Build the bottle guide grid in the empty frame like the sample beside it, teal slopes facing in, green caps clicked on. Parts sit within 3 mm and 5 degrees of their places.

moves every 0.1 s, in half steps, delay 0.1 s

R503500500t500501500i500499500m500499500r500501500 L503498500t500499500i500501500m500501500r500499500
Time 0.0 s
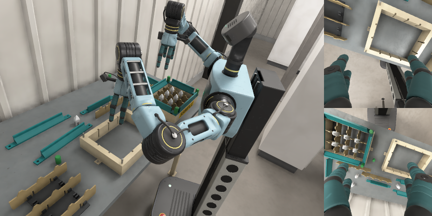C535 R523594479500600500477500403112t519434631i519566631m481566631r481434631e548575542 L487618404500600500523500597112t519566631i519434631m481434631r481566631e521596345

R498508507500504500500t500512500i500488500m500488500r500512500e505498506 L502504511500494500500t500488500i500512500m500512500r500488500
R494522517503510500500e514496515 L500512527500484500500t500488500r500488500e491490511
R485542533504520499500t500511499i500489499m500489499r500511499e527490526 L497526549500470500500t500489500i500511500m500511500r500489500e485482522
R476560547507530499500t500511499i500490499m500490499r500510499e537486534 L495538571500456500500t500489500i500511500m500511500r500489500e476480533
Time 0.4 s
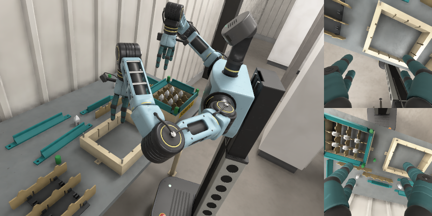C535 R522597480500600501473501404094t519445631i519555632m481555632r481445632e549574543 L487619407500600500518500598095t519555631i519444631m481444631r481556631e521596346

R467576561509538497500t500512500i500489500m500489500r500511500e544482536 L494548588500446500500t500489500i500511500m500511500r500489500e466488548
R462586568509542497500t500513500i500488500m500488500r500512500e536492532 L492554600501438501500t500489500i500511500m500511500r500489500
R459592574507544496500t500513500i500488500m500488500r500512500e523512531 L492558606501432501500t500489500i500511500m500511500r500489500
R459594574507546496500t500512500i500488500m500488500r500512500 L492560609501430501500t500489500i500511500m500511500r500489500
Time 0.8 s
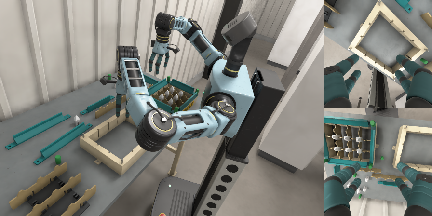C535 R516611491503600506452506412067t519460631i519543631m481543631r481457631e556572549 L485628422501600500485501599069t519542631i519456631m481456631r481544631e515593353

R459596574509546495500t500512500i500488500m500488500r500512500 L490560610501430501500t500489500i500511500m500511500r500489500
R461596572509546495500t500512500i500488500m500488500r500512500 L490560610501430501500t500488500i500512500m500512500r500488500
R458596572509548495500t500511500i500488500m500488500r500512500 L492558611501428501500t500488500i500512500m500512500r500488500
R456594573507548493500t500505500i500488500m500488500r500512500 L492556611501428501500t500494499i500513499m500513499r500487499
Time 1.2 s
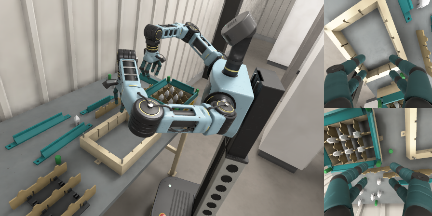C535 R508628504509599508430513429037t519475631i519529631m481529631r481471631e557578553 L482638441501600499445501584042t519527632i519469632m481469632r481531632e508595368

R455590578509550492500t500504500i500495500m500495500r500505500e487536504 L492550614503426503500t500494499i500506499m500506499r500494499
R452586583507552490500t500501500i500498500m500498500r500502500e485534498 L490546616501426504500t500496500i500506500m500506500r500494500
R449574586507556490500t500506499i500493498m500493498r500507498 L490536616503426503500t500496499i500506498m500506498r500494498
R446558591507560490500t500501500i500498500m500498500r500502500 L490526616501426501500t500489496i500517494m500517494r500483494
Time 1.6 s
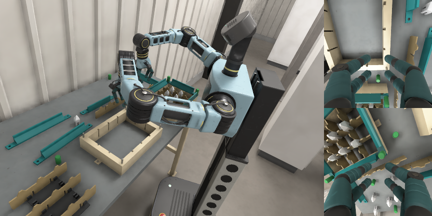C535 R500643517519598508413520454025t519480631i519522631m481522631r481479631e555585555 L480647461501600499415501552025t519520631i519479631m481479631r481521631e504597386

R447538587506558489500t500505499i500492498m500492498r500508498 L492514609501430501500t500496499i500505499m500505499r500495499
R452520580505552490500t500498501i500501501m500501501r500499501 L495506597501436501500t500494498i500510497m500510497r500490497
R461506564503542494500 L496502578503448503500t500506502i500492503m500492503r500508503
R471498546502530496500i500503501m500503501r500497501 L497500555503462503500t500506502
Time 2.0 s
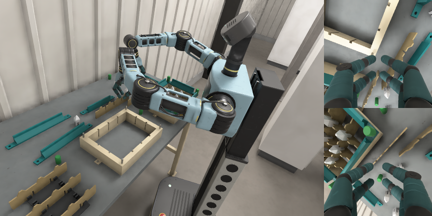C535 R491650533528596503405528486018t519483631i519517631m481517631r481483631e550590552 L478650479501600499401501514007t519513629i519490628m481490628r481510628e506599406

R485496525503518497500t500499500 L499498531503476503500i500492503m500492503r500508503
R494496508501508499500 L501498513
hold
hold
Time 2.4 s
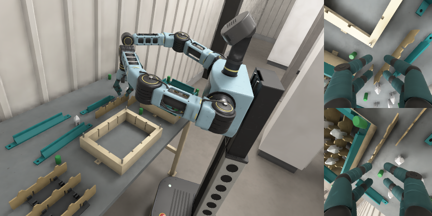C535 R488650538530595501405530497022t519481631i519519631m481519631r481481631e547592549 L477650485500600500400500500021t519519631i519481631m481482631r481518631e508598415

hold
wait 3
R503496494 L503498494
hold
hold
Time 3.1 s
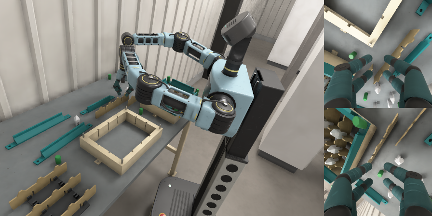C535 R488650538530595501405530497022t519481631i519519631m481519631r481481631e547592549 L477650485500600500400500500022t519519631i519481631m481481631r481519631e508598415

hold
hold
B501503496
B504511487
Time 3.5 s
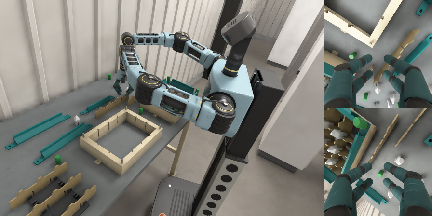C535 R488650537530595501405530497022t519481631i519519631m481519631r481481631e547592549 L477650485500600500400500500022t519519631i519481631m481481631r481519631e508598414

B508523474
L499500493500500500500 B512534461
R499498490 B517544450
B520551440
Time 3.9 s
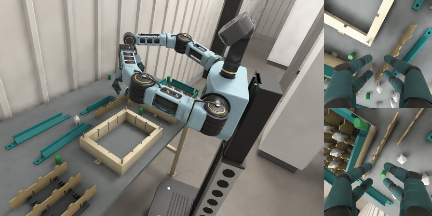C535 R490650538530596498405530505022t519481631i519519631m481519631r481481631e550592545 L475650487500600500400500508022t519519631i519481631m481481631r481519631e501599413

B523557433
B525560428
L503498497 B526562427
B525562427
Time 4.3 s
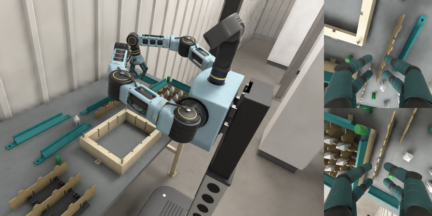C535 R495650537529596492408530524022t519481631i519519631m481519631r481481631e555592533 L470650490500600500404500528022t519519631i519481631m481481631r481519631e482598414

B523559431
B521554436
B519547445
B515539455
